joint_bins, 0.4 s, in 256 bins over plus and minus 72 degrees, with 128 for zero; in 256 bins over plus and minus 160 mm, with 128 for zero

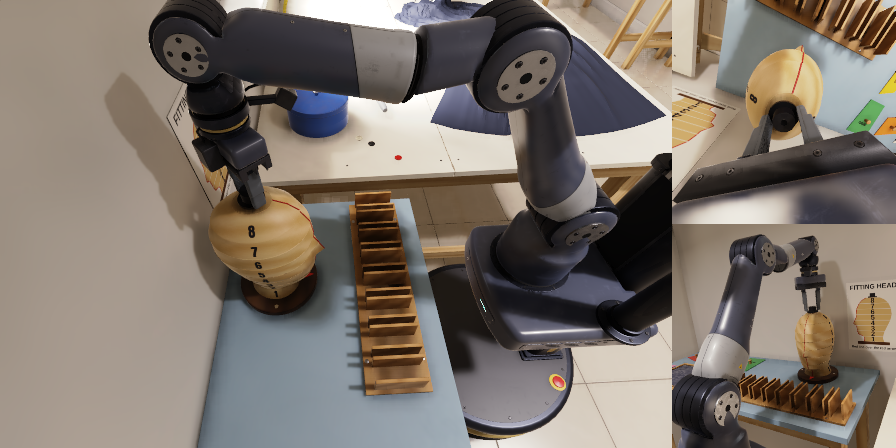R joints -1 43 36 0 102 142, 621 11 266, -1 0 -100, -63 77 0, 38. Torso joints 371. Base. Camera 489 367 627, 0 -62 -79, -100 4 -3

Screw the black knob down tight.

128 128 128 128 128 43 88 128 128 128 128
